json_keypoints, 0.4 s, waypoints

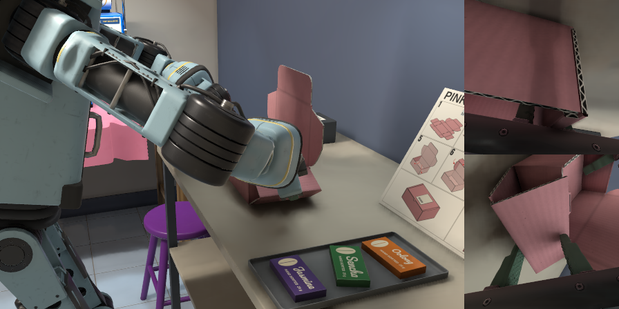R 497 -160 64, 46 64 -61, 3 68 73, 54. L 512 115 24, 51 -2 -86, 4 100 0, 17. Base. Camera 33 -1086 494, 31 89 -33, 94 -34 -1
{"right": {"points": [441.8, -237.3, 137.5, 495.4, -185.0, 36.8, 497.7, -135.1, 90.8]}, "left": {"points": [450.6, 117.3, 127.0, 512.7, 133.7, 24.0, 511.2, 96.9, 23.9]}, "base": [0.0, 0.0, 0.000]}

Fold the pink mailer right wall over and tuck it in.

{"right": {"points": [434.0, -192.9, 161.3, 496.3, -164.0, 56.3, 499.4, -105.4, 99.6]}, "left": {"points": [449.5, 116.6, 117.5, 513.3, 132.9, 15.6, 512.0, 97.1, 15.3]}, "base": [0.0, 0.1, 0.000]}
